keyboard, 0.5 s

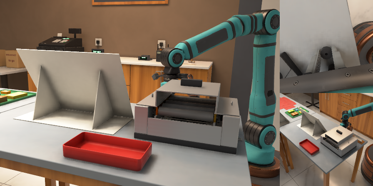R 139 300 1080, 0 100 0, 47 0 89, 28. Camera 296, 1 21 98, 100 -3 0

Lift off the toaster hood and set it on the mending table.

> r22 s1 z14
